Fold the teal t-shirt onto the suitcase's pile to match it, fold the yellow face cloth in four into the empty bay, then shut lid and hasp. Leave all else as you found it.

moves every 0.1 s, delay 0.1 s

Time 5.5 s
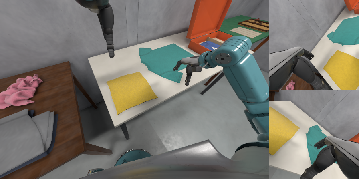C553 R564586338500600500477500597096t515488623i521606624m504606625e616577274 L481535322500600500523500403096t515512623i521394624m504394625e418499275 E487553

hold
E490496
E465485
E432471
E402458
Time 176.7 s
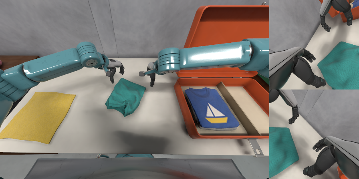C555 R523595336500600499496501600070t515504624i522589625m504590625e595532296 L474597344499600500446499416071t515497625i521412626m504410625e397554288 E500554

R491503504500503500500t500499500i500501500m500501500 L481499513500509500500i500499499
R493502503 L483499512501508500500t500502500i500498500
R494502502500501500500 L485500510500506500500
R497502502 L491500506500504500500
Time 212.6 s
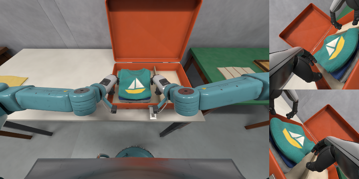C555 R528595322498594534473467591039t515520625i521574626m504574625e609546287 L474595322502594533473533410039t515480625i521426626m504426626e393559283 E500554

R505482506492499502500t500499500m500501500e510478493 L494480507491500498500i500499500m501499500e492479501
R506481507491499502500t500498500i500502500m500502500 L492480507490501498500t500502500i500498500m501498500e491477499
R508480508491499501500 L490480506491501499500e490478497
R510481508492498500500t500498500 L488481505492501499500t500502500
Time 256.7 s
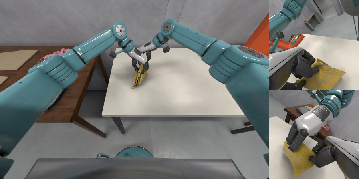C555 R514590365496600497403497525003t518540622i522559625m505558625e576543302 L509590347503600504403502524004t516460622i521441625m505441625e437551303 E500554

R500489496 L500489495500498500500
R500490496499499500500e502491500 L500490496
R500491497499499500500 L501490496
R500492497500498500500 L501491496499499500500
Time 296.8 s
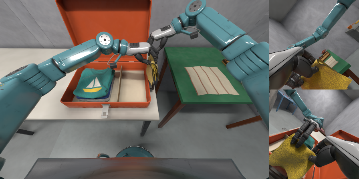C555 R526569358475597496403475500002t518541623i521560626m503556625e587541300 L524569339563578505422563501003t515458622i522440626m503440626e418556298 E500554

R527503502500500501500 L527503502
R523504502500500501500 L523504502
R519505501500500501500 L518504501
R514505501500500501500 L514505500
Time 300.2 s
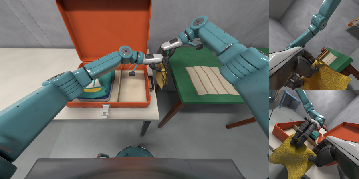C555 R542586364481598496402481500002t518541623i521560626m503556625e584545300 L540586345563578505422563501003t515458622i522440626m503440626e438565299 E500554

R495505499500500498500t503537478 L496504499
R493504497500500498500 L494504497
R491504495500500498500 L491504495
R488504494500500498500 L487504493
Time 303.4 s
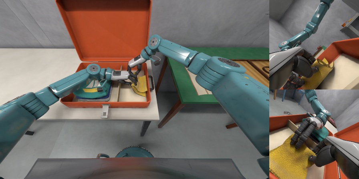C555 R500605353497600496400497500002t518541623i521560626m503556625e568552302 L499605334561579505421561501003t515458622i522440626m503440626e404575283 E500554

R493503500 L493502500500500502500
R493503500500500499500 L493503499499500503500
R493503499 L494502499500500503500
R493502499 L494502499500500503500
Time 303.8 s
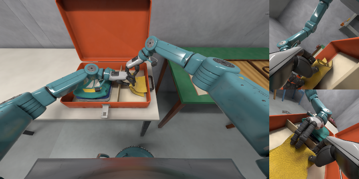C555 R497606353497600496400497500002t518541623i521560626m503556625e565553302 L495606334558581505418558501003t515458622i522440626m503440626e402574282 E500554

R494503500500501499500 L495502500500500503500
R495503500 L495502500500500503500
R495502500501500499500 L495502499500500503500
R495502500 L495501499500500503500
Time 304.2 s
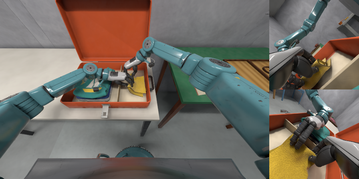C555 R495607353498600496400498501002t518541623i521560626m503555625e563553302 L493607334554584505416554501003t515458622i522440626m503440626e401573282 E500554

R496502500500500499500 L496501500500500503500
R496502500 L497501500500500503500
R496501500500500499500 L497501499500500503500m502517492
R497501500 L497501499500500503500
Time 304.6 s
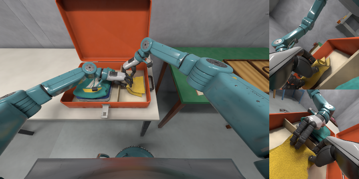C555 R493608353499600496400499501002t518541623i521560626m503555625e560553302 L491608334550586505414550501003t515458622i522440626m503440626e400571282 E500554

R498501500500500499500
Lt506464479
R500500500
hold
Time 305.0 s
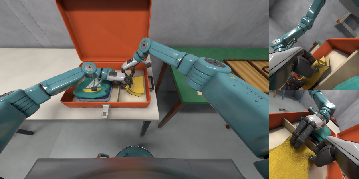C555 R492608353500600496400500500002t518540623i521560626m503555625e559553302 L491608334549587505413549501003t515459622i522440626m503440626e399570282 E500554

Rt503537478i499470485
Rt501529485i499476489m502490495 Lt504473487i498523490m501513494
Rt498510496i500489496m502498498 Lt502492497i499510496m501505497
Rt497495501i500499499m501504500 Lt501506502i500501500m501500499
Rt496493501i500501499m501504500 Lt501508502i502500500m501499499
Rt495494501m500503500 Lt501507502
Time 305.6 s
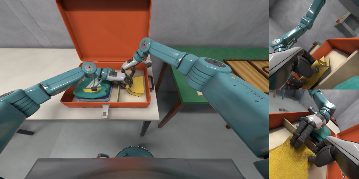C555 R492608353500600496400500500006t519538624i521560626m504558625e559553302 L491608334549587505413549501007t515462623i521439626m504439626e399570282 E500554

Rt496495500i500501499m500503500 Lt501505500i501500499
Rt497494500i500503500m500504500 Lt501505500i501498499m501498499
R499499500m500502500 Lt500504499
Rt501499500i500501501 Lt500502499i500498500m500498500
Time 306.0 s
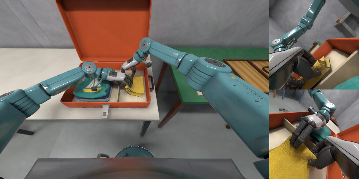C555 R492608353500600496400500501017t514530624i521562625m504563625e559553302 L491608334549587505413549501017t516470625i522439625m504438625e399570282 E500554

Rt502499500i500503500m500502500 Lt500501500i499497501m499497501
Rt502500500i500502500 L499499500
Rt501499500i500503500m500503500 Lt500502500i500496500m500496500
R499499500t500497500i500503500m500503500 L499499500i500497500
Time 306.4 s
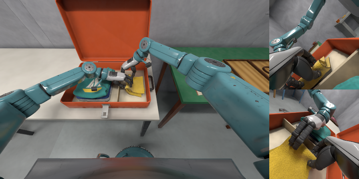C555 R492608353500600496400500500022t515528624i521565625m504565625e559553302 L491608334549587505413549501023t515473624i521435626m504435626e399570282 E500554

L499499500t500501500
R498498500t500495500i500504500m500505500 L498498500500500501500t500504500i500496500m500496500
R497497500t500498500i500502500m500502500 L497496500t500502500i500497500m500497500
R496496500t500495500i500505500m500505500 L497496500500500502500t500505500i500495500m500495500
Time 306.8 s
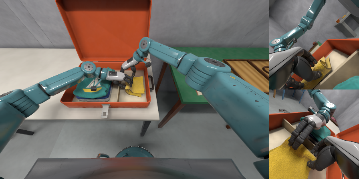C555 R491607353500600496400500500030t515524624i521569625m504570625e558553302 L490607334548588505412548501030t515476624i521431626m504431625e398569282 E500554

R496495500t500498500i500502500m500502500 L497495500500500502500t500502500i500498500m500498500
R497495500t500494500i500506500m500505500 L497495500500500502500t500505500i500495500m500495500e496491502
R497495500t500498500i500502500m500502500 L497495500500500502500t500502500i500498500m500498500
R497495499t500495500i500505500m500505500 L497494500500500503500t500505500i500495500m500495500
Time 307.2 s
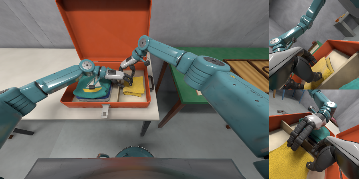C555 R490605353500600496400500500039t515520624i521574625m504574625e557551303 L488605334545589505411546501039t515480624i521426626m504426625e397566283 E500554

R497494500t500498500i500502500m500502500 L498494500500500503500t500502500i500498500m500499500
R499494500t500496500i500503500m500503500 L499494500500500503500t500504500i500497500m500497500
R499494500 L500494500500500503500t500502500
R500493500i500502500m500502500 L500493500500500503500t500503500i500498500m500498500
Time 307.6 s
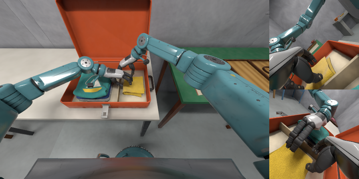C555 R489603353500600496400500500045t515517624i521577625m504577625e557551303 L488603334542591505409542501044t515483624i521423626m504423625e397564284 E500554

R500492500t501498500i500502500m500502500 L500492500500500504500i500498500m500498500
R500492500500500501500 L500492499499500505500
R500492499 L501491499499500505500t500501500
R500491499500500501500t500499500e504493501 L501491500500500506500i500499500m500499500
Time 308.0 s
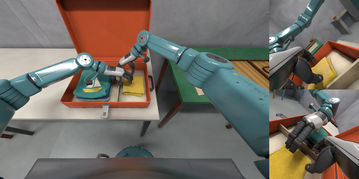C555 R489600353500600496400500500049t515515624i521579625m504579625e558549303 L487600334537593505407537500049t515485624i521421626m504421625e396560285 E500554

R500491500i500501500m500501500 L501490500500500506500t500501500
R500490500500500501500 L501489499500500506500
R500490499 L501489499500500507500
R500489499500500501500 L501489500500500508500
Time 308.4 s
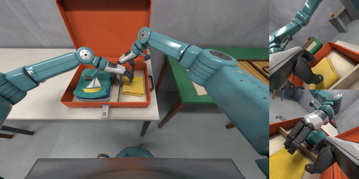C555 R489596353499600496400499500051t515514624i522580625m504580625e559547303 L487596333529596504404529500051t515486624i521420626m504420625e397555288 E500554

R500490499500500502500 L501490500500500507500
R500493500 L501493499500500504500
hold
R500500500
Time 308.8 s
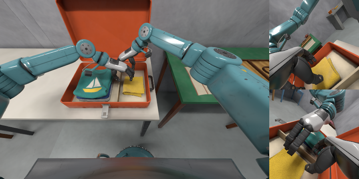C555 R489592352497600496400497500051t515514624i522580625m504580625e560546304 L487593333520598505402520500051t515486624i521420626m504420625e398550290 E500554

hold
Lt501500500i500499500
Lt516494501i500490500m500495501
Lt542471493i502471495m500480502
Lt552449477i504452483m500457497
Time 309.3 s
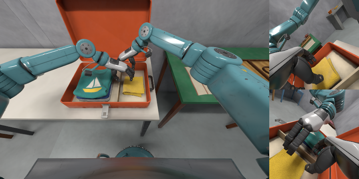C555 R489592352497600496400497500051t515514624i522580625m504580625e561546304 L487592333519598504402519500052t519485625i521417626m504419626e399550290 E500554

Lt536433460i504453476m500441482
Lt503436455m500455481
Lt485457469
Lt484478484i501493494m501490491
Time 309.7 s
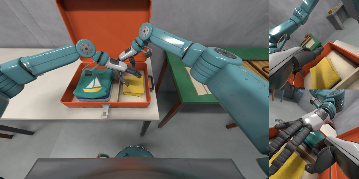C555 R489592352497600496400497500051t515514624i522580625m504580625e561546304 L487592333519598504402519500041t573417588i526364604m504359614e399550290 E500554

Lt493496499i497506506m500502501
Lt497513510i491536524m499537517
Lt491529515i490570528m500587506
Lt479541509i495575516m502593469
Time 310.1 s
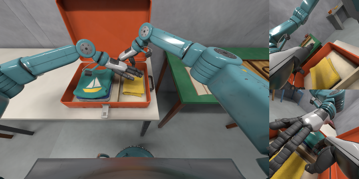C555 R489592352497600496400497500051t515514624i522580625m504580625e561546304 L487592333519598504402520500019t557400578i522370611m504362615e399550290 E500554

Lt469543497i500557501m503561450
Lt476531493
hold
Lt494507498i500501500m500501496
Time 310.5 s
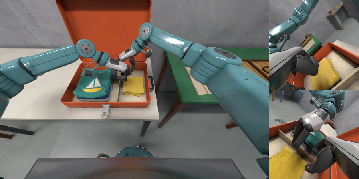C555 R489592352497600496400497500051t515514624i522580625m504580625e561546304 L487592333520598504402520500000t530448584i517451625m506456579e399550290 E500554

Li500501500
R502501499 L504501498t498501499i500501500
R505502498 L508501496501500501500
R508504497 L511502495502500501500
